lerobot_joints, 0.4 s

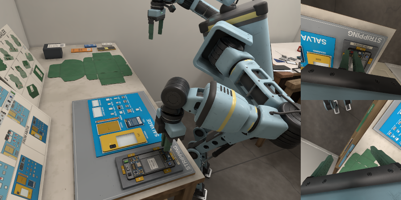R joints 139 0 -85 81 -68 98 -96, 425 77 272, 0 0 -100, 0 100 0, 110. L joints -46 44 78 129 -101 98 -142, 157 573 52, 2 2 -100, -71 71 0, 12. Torso joints 418. Base. Camera 50 990 518, 32 -77 -56, -91 -42 5
{"right_j1.pos": 138.8, "right_j2.pos": -0.2, "right_j3.pos": -84.9, "right_j4.pos": 81.0, "right_j5.pos": -67.5, "right_j6.pos": 98.1, "right_j7.pos": -96.1, "right_grip.pos": 100, "left_j1.pos": -45.9, "left_j2.pos": 43.8, "left_j3.pos": 78.2, "left_j4.pos": 128.9, "left_j5.pos": -100.9, "left_j6.pos": 97.8, "left_j7.pos": -141.8, "left_grip.pos": 11, "t1.pos": 418.0, "forward.pos": 0.0, "left.pos": 0.0, "turn_left.pos": 0.0}

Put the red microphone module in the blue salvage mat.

{"right_j1.pos": 138.8, "right_j2.pos": -0.2, "right_j3.pos": -85.0, "right_j4.pos": 81.0, "right_j5.pos": -67.6, "right_j6.pos": 98.1, "right_j7.pos": -96.1, "right_grip.pos": 100, "left_j1.pos": -46.0, "left_j2.pos": 43.3, "left_j3.pos": 77.8, "left_j4.pos": 128.6, "left_j5.pos": -101.4, "left_j6.pos": 97.4, "left_j7.pos": -142.5, "left_grip.pos": 11, "t1.pos": 418.0, "forward.pos": 0.0, "left.pos": -0.1, "turn_left.pos": 0.0}
